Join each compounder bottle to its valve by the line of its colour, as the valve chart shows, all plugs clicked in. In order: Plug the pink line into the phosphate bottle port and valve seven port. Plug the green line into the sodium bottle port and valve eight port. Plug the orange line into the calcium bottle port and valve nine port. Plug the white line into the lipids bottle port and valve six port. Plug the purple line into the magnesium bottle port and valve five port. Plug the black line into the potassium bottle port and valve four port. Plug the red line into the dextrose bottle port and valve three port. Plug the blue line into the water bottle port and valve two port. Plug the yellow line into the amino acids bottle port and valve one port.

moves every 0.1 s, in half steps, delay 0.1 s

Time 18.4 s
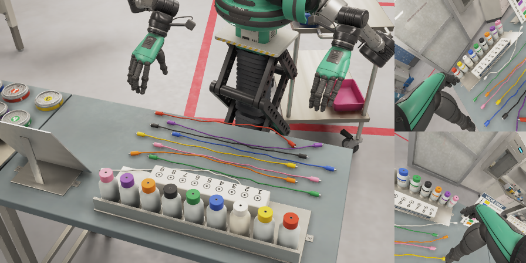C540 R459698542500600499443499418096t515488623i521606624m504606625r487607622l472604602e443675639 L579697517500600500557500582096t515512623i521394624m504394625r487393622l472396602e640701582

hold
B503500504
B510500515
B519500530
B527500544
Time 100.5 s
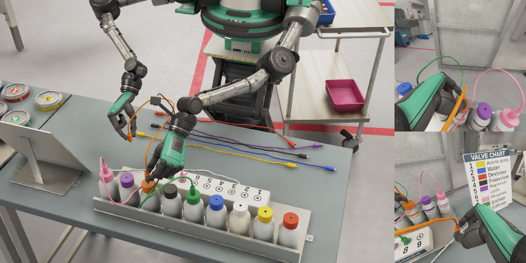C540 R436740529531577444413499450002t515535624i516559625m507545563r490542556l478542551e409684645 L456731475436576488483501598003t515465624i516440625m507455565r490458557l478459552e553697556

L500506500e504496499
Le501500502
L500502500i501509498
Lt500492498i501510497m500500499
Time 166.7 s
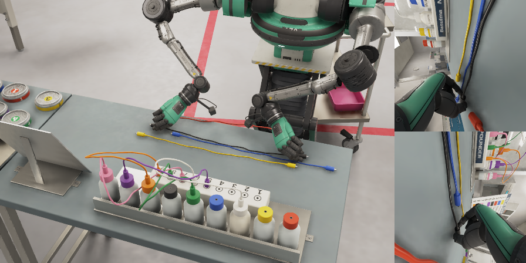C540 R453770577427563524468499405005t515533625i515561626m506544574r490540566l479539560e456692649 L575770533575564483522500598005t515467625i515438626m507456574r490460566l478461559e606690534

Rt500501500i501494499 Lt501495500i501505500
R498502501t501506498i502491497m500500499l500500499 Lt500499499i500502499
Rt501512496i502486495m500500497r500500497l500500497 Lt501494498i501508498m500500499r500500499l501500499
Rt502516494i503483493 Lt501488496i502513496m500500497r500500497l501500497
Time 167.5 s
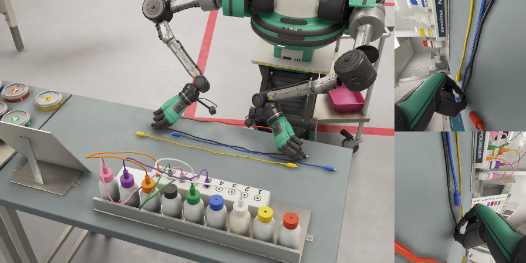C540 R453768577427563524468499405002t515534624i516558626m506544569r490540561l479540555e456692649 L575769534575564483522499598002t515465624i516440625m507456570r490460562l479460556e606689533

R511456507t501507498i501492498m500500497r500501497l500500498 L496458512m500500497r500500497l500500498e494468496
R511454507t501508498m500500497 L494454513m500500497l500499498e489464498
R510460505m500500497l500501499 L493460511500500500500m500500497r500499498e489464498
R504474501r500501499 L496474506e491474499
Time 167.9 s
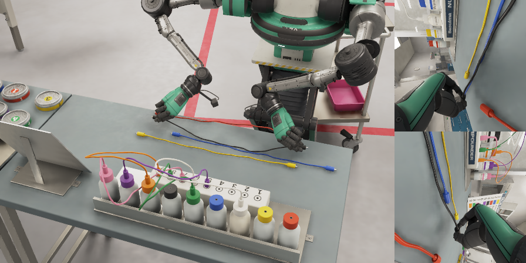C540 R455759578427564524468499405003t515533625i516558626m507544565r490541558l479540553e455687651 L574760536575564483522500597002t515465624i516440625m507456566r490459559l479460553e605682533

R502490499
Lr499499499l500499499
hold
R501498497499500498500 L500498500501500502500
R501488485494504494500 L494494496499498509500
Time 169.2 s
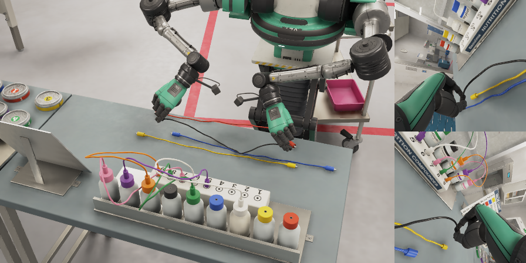C540 R462737544462592508448486416003t515533625i516558626m507544565r490542558l479540553e455691638 L557754525535593489505509599002t515465624i516440625m507456565r490458558l478458552e615677529

R519432392471516466500t501509497i501491497r499501500l500501500e510522426 L451488464496488544500r500499500
R521434389471516466500t502511496i502489496r499501499l500501499 L451490464496488544500t501493498
R520438387471516466500t502509497i502491497 L451492464497488546500
R517446386469514466500t502511497i502490497m500501499 L451494464497488546500
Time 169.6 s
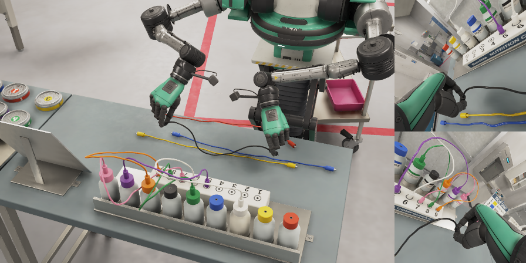C540 R466725523484599494437485424003t515533624i516558626m507544565r490542557l478541552e458696622 L547752519510599489494511599002t515465624i516440625m507456565r490458558l478458552e619678528

R517452386469516466500t502513497i502488496 L453496463497488546500t501492498i501507498m500499499r500500499
R516462382470516468500t501514496i502486495m500501499r500501499l500500499 L451498464497488546500t501490497i501509497l500500499
R515476378470516468500t501515495i502484494m500500499e542510420 L453498461497488546500t501489497i502510497m500499498r500499498e509518501
R508500377469516466500t501516495i502483494 L453500461497488546500t501488496i502512496
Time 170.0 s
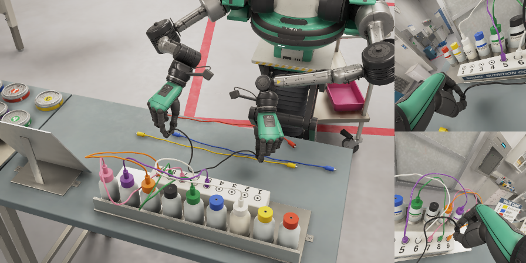C540 R471716495509596472424488436003t515534624i516558626m507545564r490543556l478541551e466700604 L534751510475596487480508598002t515465624i516440625m507455564r490458557l478458552e621682529

R502522383469516466500 L455502463496488544500t501486496i502513495
R496544404472516467500t502516495 L463504466496488544500t502486496i502514495
R492554429473514471500 L471502470495488542500
R489552457477512476500 L481502477497490533500t502486495
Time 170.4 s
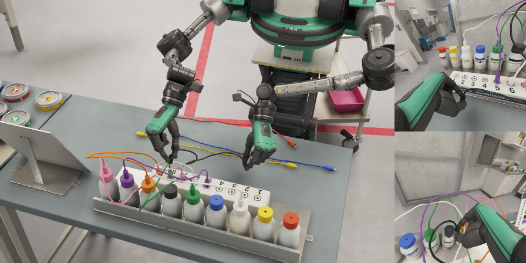C540 R472722474527584453416497446003t515534625i516558626m507545563r490543556l478541551e475703594 L524751503449584482470503595002t515465624i516441625m507455563r490457556l478458551e623688530

R490542476483510483500 L490502482498494524500t502488496i502511496l500500499e505512502
R492528488488506491500i503482493 L494500489499496515500t502493498i501507498
R494516494494504496500t501512496i502486495 L498498494t502494498i501506498l501500500
Rt501508498i502490497 L499500498m500501501r500500501l501500501
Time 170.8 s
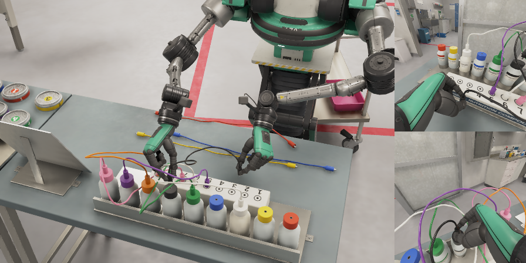C540 R471728470532577445414499450003t515534625i516558626m507545563r490543556l478541551e478707593 L522751500440577479467500594003t515465624i516440625m507455563r490457556l478458551e624690530

Rl501500501 Lt501494498
Rm500500501r500499501 Lr500501501
hold
hold
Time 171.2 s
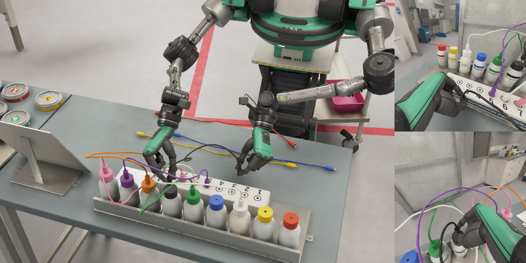C540 R470728470532577445413500450004t515533625i516558626m507545564r490542557l478541552e478707593 L522751500440577479467500594003t515466624i516440625m507456564r490458557l478458552e624690530

hold
R502504499
R502508499
R502510499
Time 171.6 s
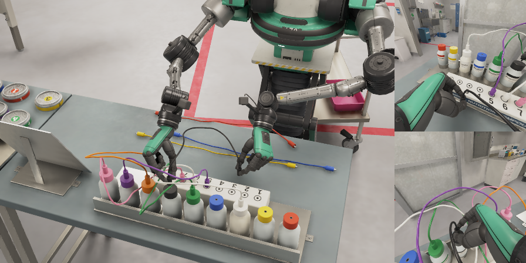C540 R470729470532577445413500450004t515533625i516558626m507545564r490542557l478541552e478707593 L522751500440577479467500594003t515466624i516440625m507456564r490458557l478458552e624690530

R502506499
R502506499
R500506500
R498506501
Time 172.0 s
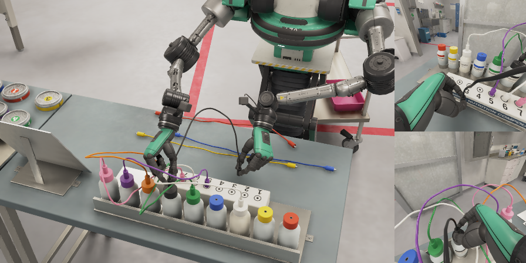C540 R471730469532577445413500450004t515533625i516558626m507545564r490542557l478541552e479708593 L522751500440577479467500594003t515466624i516440625m507456564r490458557l478458552e624690530

R500506500t501510497m500499501
R500506500500500500500t501512497i502488496m500499500
Rt501513496i502487495m500500499r500501499
Rt501514496i502485495l500500499
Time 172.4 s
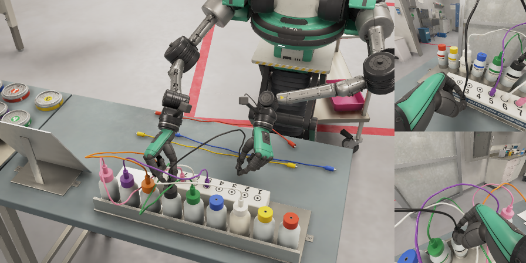C540 R471731469532577444413500450003t515533625i517558626m507544564r490542557l478541552e479708593 L522751500440577479467500594003t515465624i516440625m507456564r490458557l478458552e624690530

Rt501516495i502484494
Rt501517494i502482493
Rm500500499
Rt501518494
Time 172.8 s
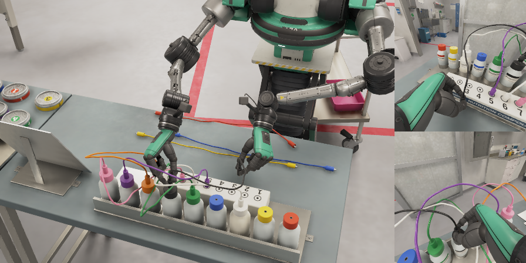C540 R471731469532577444413500450003t515534625i517557626m507545563r490543556l478541551e479708593 L522751500440577479467500594003t515465624i516440625m507456564r490458557l478458552e624690530

R498506501t503526490i505473488
R497510503t503531487i506469485
R497516503i506469484
R498520501t503531486
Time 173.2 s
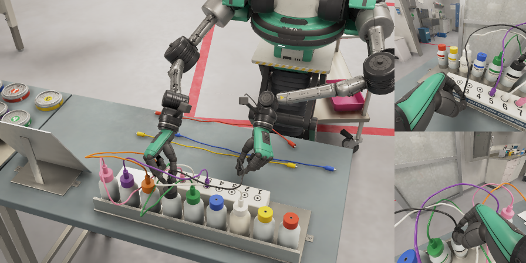C540 R470731470532576444413499450002t516534625i516557626m507545562r490543556l478541551e479708594 L522751500440577479467500594003t515465624i516440625m507456564r490458557l478458552e624690530

R500524500
R502526499
R500528500
hold
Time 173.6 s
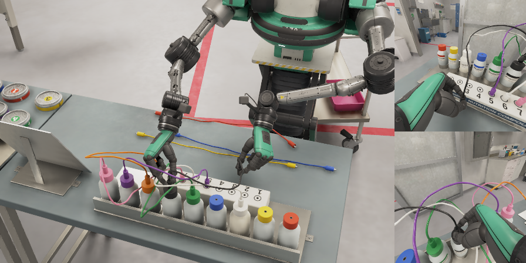C540 R470732469532576443413499450002t516534624i517557626m507545562r490543556l478541551e479709594 L523751500440577479467500594003t515465624i516440625m507456564r490458557l478458552e624690530

R500522500
R500510500
R500502500
R500496500
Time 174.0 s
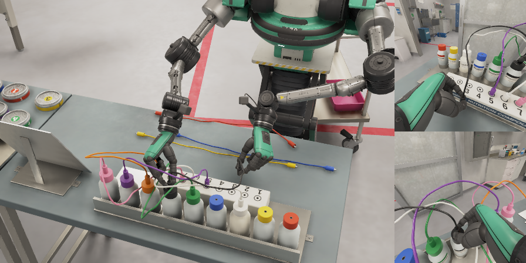C540 R470733470532577444413499450002t516534624i517557626m507545562r490543556l478541551e479709594 L522751500440577479467500594003t515465624i516440625m507456564r490458557l478458552e624690530

R500496500
hold
Rt502523492i504477490r500500499l500501500
Rt501516495i502484494
hold
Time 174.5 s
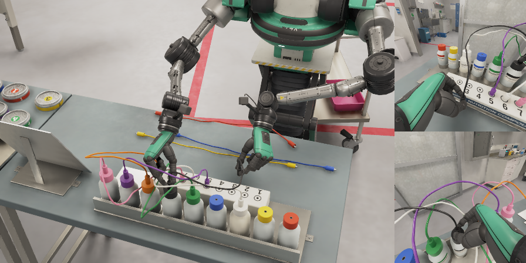C540 R470732469532577445413500450003t515533625i516557626m507545562r490543556l478542551e479708594 L522751500440577479467500594003t515465624i516440625m507456564r490458557l478458552e624690530

hold
R498496501i503483494
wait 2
R501498502t502518494l500499500
Rt501511496i501491496m500499503r500498502l501498502
R499498503t501500499i500503499m500499507r500498506l501497504
R498496505t500494500i499510499m500498508r500497507l501499506e491494505
R491490516t500493500i499510499m499500508r500499507l501499504
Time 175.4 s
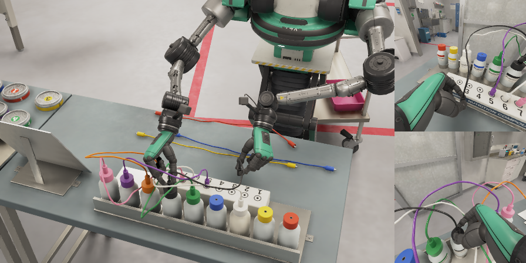C540 R470732470532577445413500450006t515531624i516560625m507543569r490541561l478539555e478708594 L522751500440577479467500594003t515465624i516440625m507456564r490458557l478458552e624690530

R485484524t500493500i499508500
R484476522497502499500t500497500i500503500m500500502r500500502l500500502 L497498499498496501500
R488464519495504498500m500500501r500500502l500500502 L494496494500490500500
R486446539490506497500t500501500m500500501 L487492488500486500500
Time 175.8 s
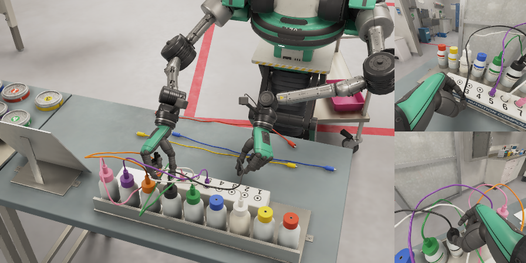C540 R467728473531576443413499451015t515525624i515567625m506543573r490540565l478539558e475708598 L522751499440577477465500594003t515465624i516440625m507456564r490458557l478458552e622691530

R489438565488508496500l500500502 L480488486500482500500
R500462597487510494500 L473486488500478500500e455514511
R515500617487510494500 L469484496500478500500e451522517
R527538620487510494500 L468486499500478500500e447520518
